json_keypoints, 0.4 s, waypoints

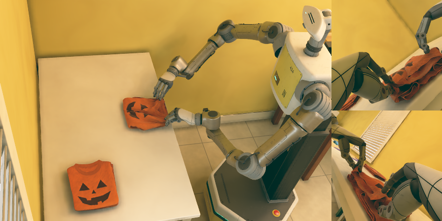R 631 -240 822, 40 53 -74, 45 59 67, 27, tips 15 29 134, 25 72 136, 7 72 136, -11 73 131. L 615 -73 821, 65 -17 -74, -72 18 -67, 0, tips 18 -47 133, 27 -59 137, 5 -43 131, -11 -51 132. Base. Camera 1003 1271 2365, -18 -66 -72, -98 14 12
{"right": {"points": [582.2, -303.6, 911.5, 620.0, -254.1, 806.2, 641.5, -226.0, 837.9], "thumb": [14.9, 28.7, 134.4], "index": [24.6, 72.4, 135.7], "middle": [6.9, 72.3, 135.7], "ring": [-11.2, 73.2, 131.1]}, "left": {"points": [536.7, -52.9, 910.3, 607.3, -71.2, 814.5, 621.7, -74.8, 827.9], "thumb": [18.1, -47.5, 133.1], "index": [27.3, -59.1, 137.1], "middle": [4.9, -43.5, 131.3], "ring": [-11.0, -50.8, 131.6]}, "base": [0.0, 0.0, 0.000]}

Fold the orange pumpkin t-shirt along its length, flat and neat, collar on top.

{"right": {"points": [582.8, -301.6, 910.0, 623.4, -248.5, 808.8, 639.5, -227.5, 832.6], "thumb": [16.0, 35.0, 134.4], "index": [24.6, 66.0, 135.7], "middle": [6.9, 65.9, 135.7], "ring": [-11.2, 68.2, 131.2]}, "left": {"points": [536.6, -52.8, 910.3, 607.3, -71.2, 814.5, 621.7, -74.8, 827.9], "thumb": [22.1, -79.4, 115.2], "index": [19.2, -33.4, 124.8], "middle": [5.6, -40.0, 129.1], "ring": [-11.0, -52.1, 131.7]}, "base": [0.2, 0.0, 0.000]}
